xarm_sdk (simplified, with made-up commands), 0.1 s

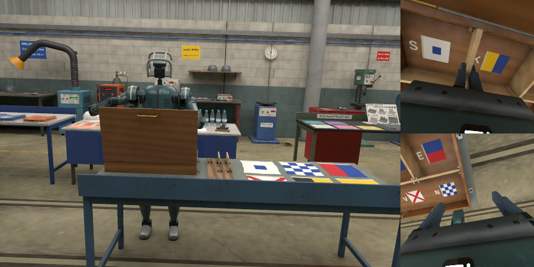R 367 -289 230, -1 -1 -100, 0 -100 1, 110. L 519 118 90, 1 -1 -100, -1 -100 1, 8. Base. Camera 2500 333 663, -98 0 -20, 0 100 3
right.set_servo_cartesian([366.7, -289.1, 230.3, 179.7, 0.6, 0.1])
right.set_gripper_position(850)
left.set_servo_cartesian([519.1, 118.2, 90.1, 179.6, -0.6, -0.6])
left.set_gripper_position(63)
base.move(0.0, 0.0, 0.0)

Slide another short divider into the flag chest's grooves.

right.set_servo_cartesian([366.7, -289.1, 230.3, 179.8, 0.6, 0.1])
left.set_servo_cartesian([519.1, 118.2, 85.2, 179.6, -0.6, -0.6])
left.set_gripper_position(1)
